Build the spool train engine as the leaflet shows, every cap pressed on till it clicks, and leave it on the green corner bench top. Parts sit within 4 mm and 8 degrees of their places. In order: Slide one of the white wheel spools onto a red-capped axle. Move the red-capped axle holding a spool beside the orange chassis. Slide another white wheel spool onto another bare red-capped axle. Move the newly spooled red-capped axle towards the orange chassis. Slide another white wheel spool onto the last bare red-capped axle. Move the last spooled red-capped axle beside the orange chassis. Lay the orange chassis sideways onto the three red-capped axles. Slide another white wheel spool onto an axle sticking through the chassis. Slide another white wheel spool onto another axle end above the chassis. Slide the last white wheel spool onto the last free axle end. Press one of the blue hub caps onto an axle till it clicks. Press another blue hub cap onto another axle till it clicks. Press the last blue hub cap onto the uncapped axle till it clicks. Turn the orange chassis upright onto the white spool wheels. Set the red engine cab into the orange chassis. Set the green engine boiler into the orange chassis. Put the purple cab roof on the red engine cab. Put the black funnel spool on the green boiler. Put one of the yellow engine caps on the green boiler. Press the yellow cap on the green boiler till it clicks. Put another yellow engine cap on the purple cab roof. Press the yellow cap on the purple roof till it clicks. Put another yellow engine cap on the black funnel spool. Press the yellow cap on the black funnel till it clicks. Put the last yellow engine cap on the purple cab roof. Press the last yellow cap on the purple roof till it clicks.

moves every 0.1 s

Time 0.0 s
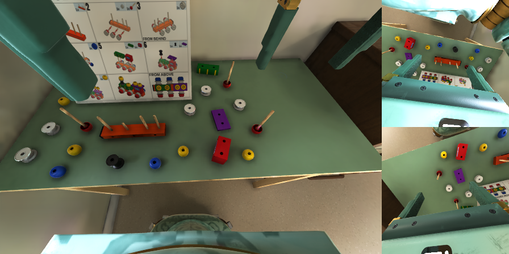C559 R544533297500600500400500500110e609499275 L469516265500600500400500500110e403489277

R500499499 L500499499
L495498505497496500500
L488495513492489499497
L483493520489483498500
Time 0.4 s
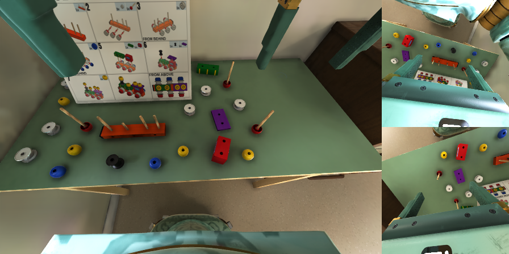C559 R544533297500600500400500500110e609498275 L465514269502600492401501489107e401491276

L481492524488480498497
L482492524490478498500
L483492525492477498496
L484493525494476498500
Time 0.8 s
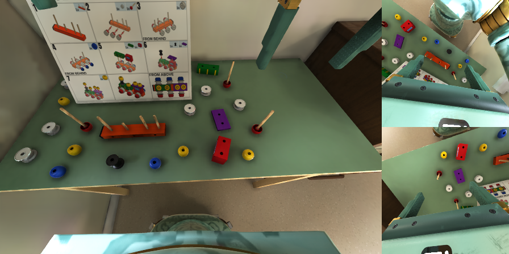C559 R544533297500600500400500500110e609498275 L458511281510597479410500456100e394494273

L485494524496476498497
L487495523498475498500
L488495523499475499500
L488496523500475500500
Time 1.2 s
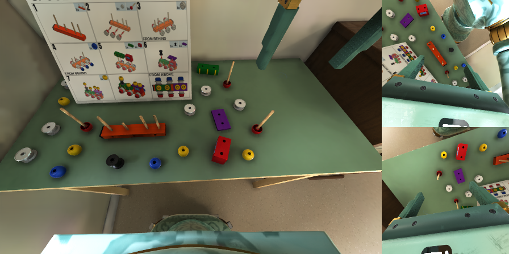C559 R544533297500600500400500500110e609498274 L452509292521596481433500426097e390496271

L489496522501475501495
L489497522501476501500
L489497522501476501497
R500500500 L489498522501475500500
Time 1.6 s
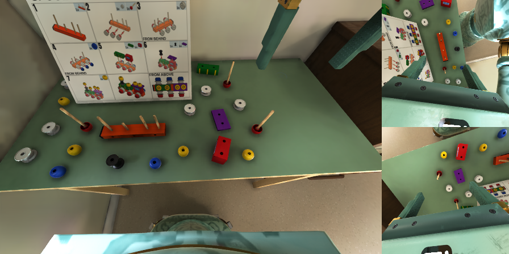C559 R544533297500600500400500500110e609498274 L447508302525596490465500406089e388497269

L489498522501475500500
L489498523500475500500
L490498523500475500495
L490499523500476499500
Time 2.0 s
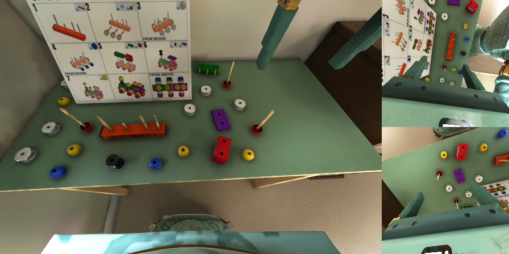C559 R544533297500600500400500500110e609499275 L442507312527596500503500400084e388498270

L490499523501476499497
L490500524501475499500
L490500524501475498500
L490500523501476498500
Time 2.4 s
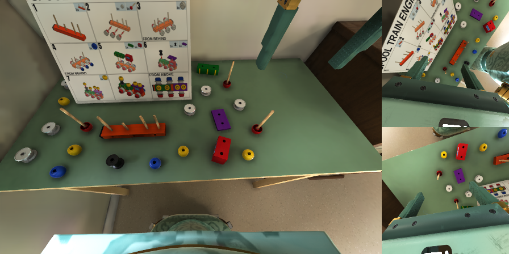C559 R544533297500600500400500500110e609499275 L438508323527595512540500408081e388500271

L489500524501475498495
L489500524502475498500e502507507
L488500523502475498497
L485500522502475499500
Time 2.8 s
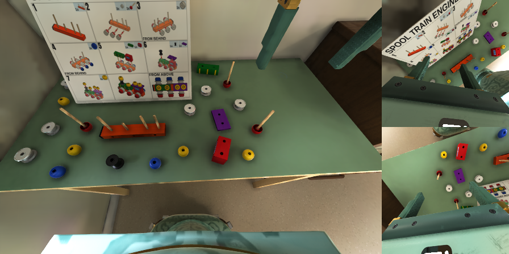C559 R544533297500600500400500500110e609498274 L432508334524594523571499430073e389502274

L482500520502476499497
L479500519501476500500
L476500518500475500496
L473500516500475500500
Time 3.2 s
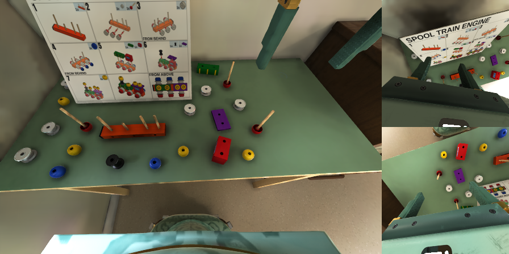C559 R544533297500600500400500500110e609498274 L423508342514594531592499461066e390502275

L470500513500475501496
L466499511499475501500
L463499510497475501496
L460499507496476500500e506488497
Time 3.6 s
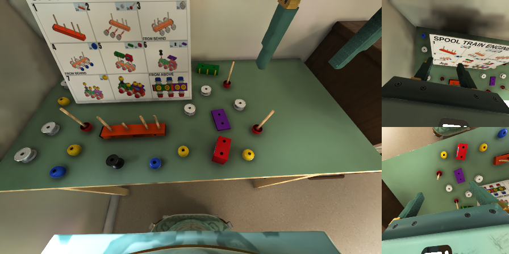C559 R544533297500600500400500500110e609498275 L407508347501595530600500499058e391500274

L458499505496477500500e507487496
L463498503497480500500
L471498501498485500500
L482499500498492500500
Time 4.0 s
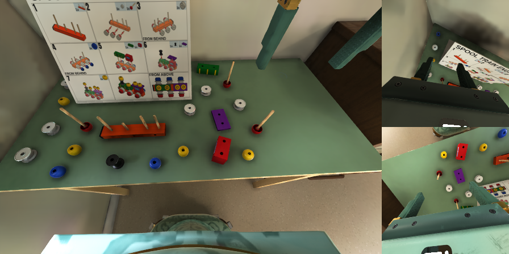C559 R544533297500600500400500500110e609498274 L392508349494597526597499525058e395495274

hold
L499499499500499501500
hold
hold
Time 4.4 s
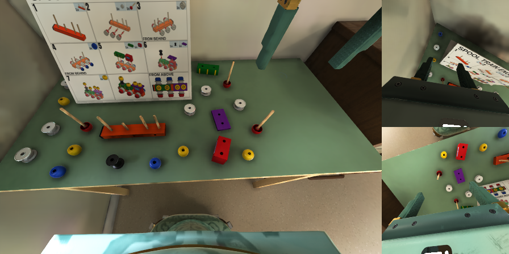C559 R544533297500600500400500500110e609498275 L391508349493597525596500527058e395495275

R500497498 L501496499
R500490498501500500500e500491496 L501489498501501500500e503488496
R500483497e499481492 L500481497e506478493
R500477496e498475490 L500474495e511472494
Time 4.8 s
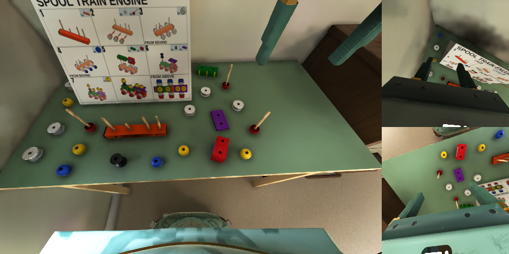C559 R544532299500600501400501500110e609499276 L391507351493596526597500526058e397495276

R500473497e497473490 L500472497e517471498
R500473500e496473490 L501474500e520472500
R500476500e497474490 L501476500e521474501
R500477499e497475491 L500477500e524477504
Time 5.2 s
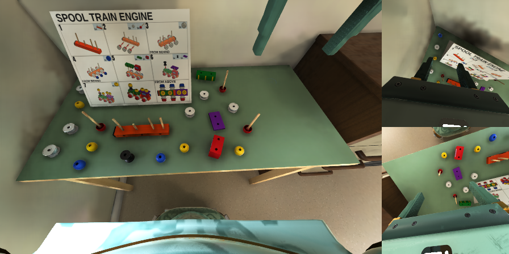C559 R544531305501600501400501500110e608498277 L391506357493596526597500526058e405493282

R500477500e497476491 L500477500e534479509
R500478501e497476492 L500473497501500500500e528478504
R500479500e497476492 L501468492503500500500e512475494
R499479499e497476492 L500465488503500500500e503473488
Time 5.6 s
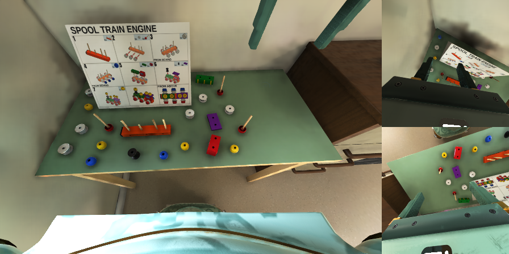C559 R544532311501600501400501500110e606497279 L392504360493596528597499526058e416493288

R499482500e498478493 L499468489502500500500e498474487
R501489502e498484495 L500478493e496481489
R501497502499500500500e500493499 L500491497501499500500e497490496
Re500499500 Le499498499
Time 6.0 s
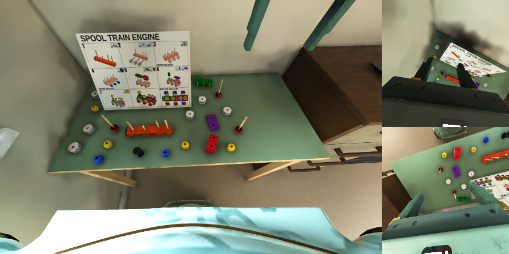C559 R544535315501600500400501500110e605497281 L391503361493595530596499527058e415491288

L500500500500500500500
hold
hold
B500499501
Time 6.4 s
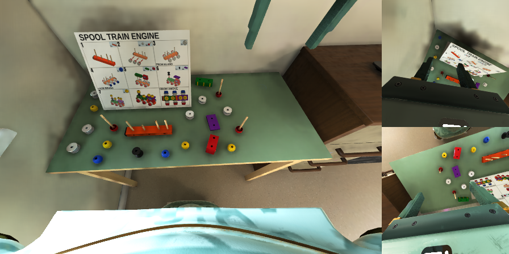C559 R544534315501600500400501500110e605496280 L392502361493595530596498526058e415490287

L499499500 B500492509
Le500501500 B501478523
B502464537
B502454548
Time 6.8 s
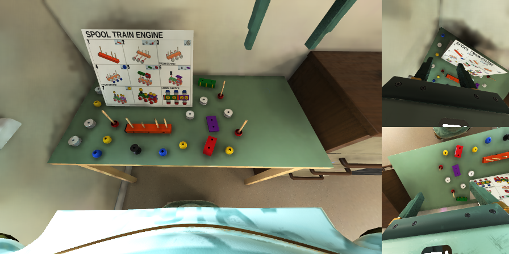C559 R544535315501600500400501500110e604496279 L391503361494595530596498526058e414491289

B503449553
B503449552
R499499500 B503456546
B502467534
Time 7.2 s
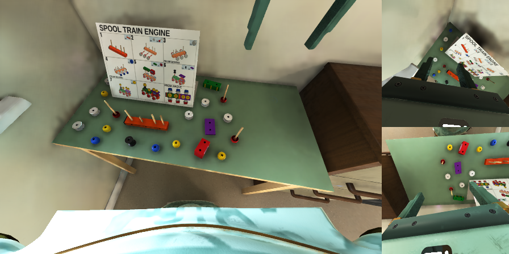C559 R544535315500600500400500500110e604496279 L391502361493595530596499526058e414491289

B501482519
hold
hold
hold
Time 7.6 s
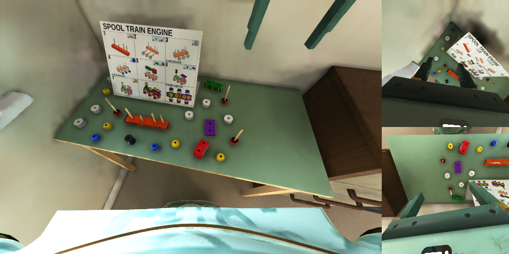C559 R544535315501600500400501500110e605496280 L391503361493595530596498526058e416491288

hold
hold
hold
hold
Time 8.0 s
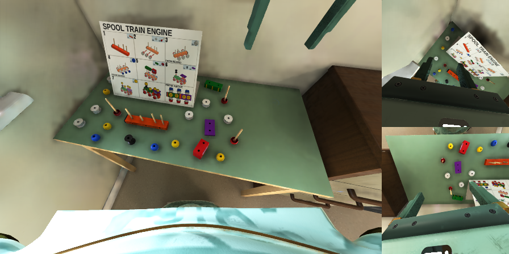C559 R544535315501600500400501500110e605496280 L391503361493595530596499526058e415491288

R492513502497507500500
R484527506494514500493
R479536509493518501500
R476540510492520502492
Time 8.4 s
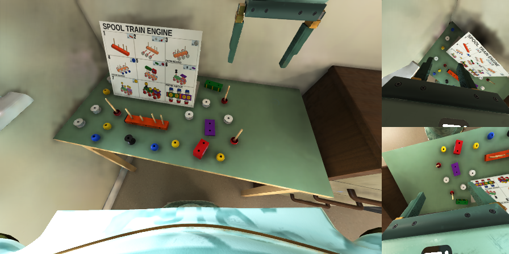C559 R537547318499600491402501521094e601502287 L391503361493595530596499526058e416491288

R475541510492521503500
R475541510492521503493
R474541510493521504500
R474541510493522505492
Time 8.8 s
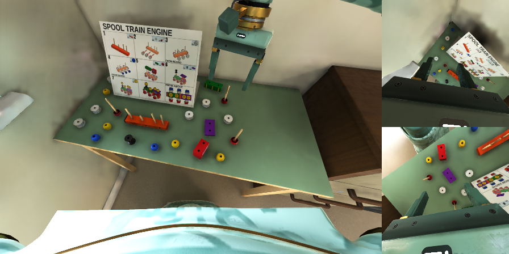C559 R526566323490598481414501551079e595515296 L391503361493595530596499526058e416491288

R474541511493522505500
R474541512494521505493
R473541512495521506500
R473541512495522507492
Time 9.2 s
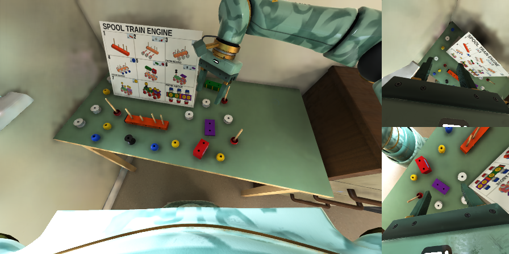C559 R514584328475594477435501576064e589531302 L391503361493595530596499526058e416491288

R473541513496522508500
R474541513496522508493
R475538513497520508500
R477535513498519507500
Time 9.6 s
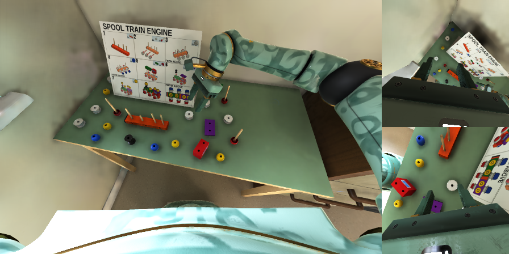C559 R503602334459589482461501592058e585547302 L391503361493595530596499526058e416491288

R482527510499515506500
R487518507500510504500
R494509504500506502500
hold
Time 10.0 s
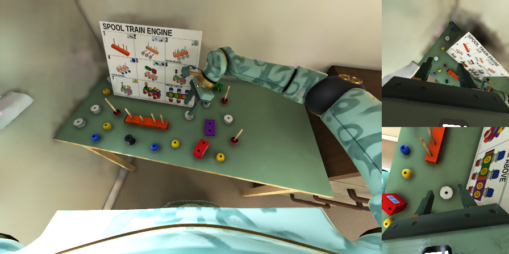C559 R498609336452587486474501597058e583555301 L391503361493595530596499526058e416491288

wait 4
R500499499
hold
hold
R500514498
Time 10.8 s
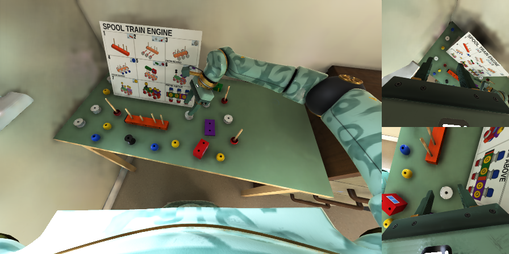C559 R498609336452587487474500597058e583555301 L391503361493595530596499526058e415491288

R500528497
R500528498
R500520499
R500512499
